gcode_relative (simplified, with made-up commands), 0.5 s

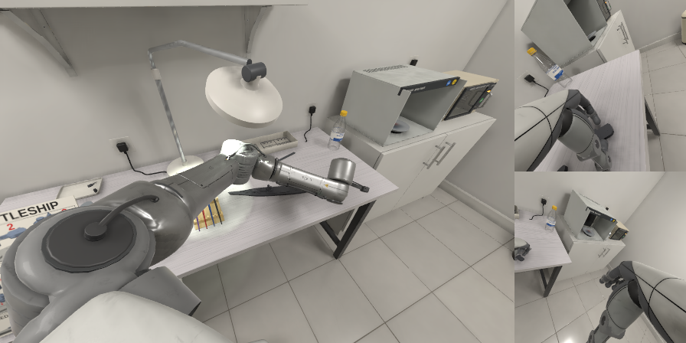R 603 -303 356, 0 0 -100, 100 0 0, 104, tips 9 -10 133, 25 112 135, 7 113 135, -11 113 131. L 775 80 10, 0 0 -100, -100 -7 0, 17, tips 16 -27 122, 17 -75 124, 7 -47 80, -11 -44 71. Base. Head 34 41. Camera 126 46 627, 62 43 -66, 57 -82 0

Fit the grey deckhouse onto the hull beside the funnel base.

T2 G91 G1 X-0.3 Y-1.0 Z-0.6 A0.0 B0.0 C0.0 S9.3
T2 M100 (thumb) 0.8 -5.7 0.0
T2 M100 (index) 1.0 4.4 0.1
